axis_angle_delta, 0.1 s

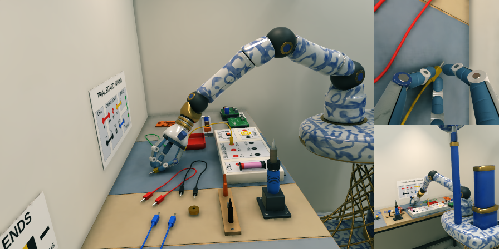R 759 225 821, 56 43 -71, 81 -46 37, 14, tips 0 -11 147, 17 10 147, -11 9 149. Base. Camera 617 1077 1234, 4 -95 -31, -100 -2 -8

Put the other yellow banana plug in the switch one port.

position: -0.3 -0.2 3.0; rotation: -0.72 -0.53 0.45 2.2; gripper: 0.0; thumb: 0.0 1.3 -0.7; index: 0.0 0.0 0.0; middle: 1.4 -1.9 -1.1
base: 0.0 0.0 0.0
